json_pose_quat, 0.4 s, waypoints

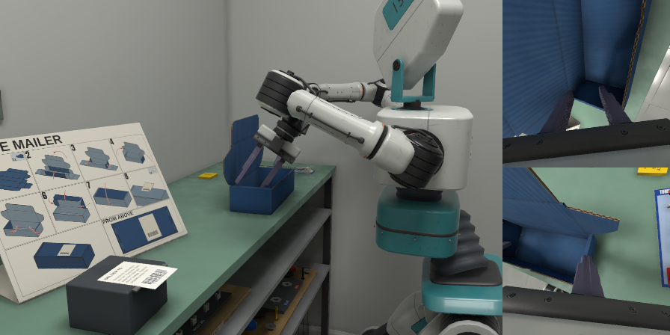R 486 -212 947, 30 33 -89, 16 -94 -30, 0. L 486 59 933, 49 30 -82, -82 -15 -55, 54. Base. Camera 20 1237 1249, 35 -91 -20, -93 -36 -1
{"right": {"position": [0.486, -0.212, 0.947], "rotation": [0.161, -0.971, -0.055, -0.165], "gripper": 0.000}, "left": {"position": [0.486, 0.059, 0.933], "rotation": [0.284, -0.750, 0.588, -0.107], "gripper": 0.054}, "base": [0.000, 0.000, 0.000]}

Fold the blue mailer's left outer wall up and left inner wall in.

{"right": {"position": [0.486, -0.215, 0.936], "rotation": [0.152, -0.974, -0.057, -0.158]}, "left": {"position": [0.488, 0.049, 0.907], "rotation": [0.213, -0.670, 0.707, -0.082], "gripper": 0.044}}
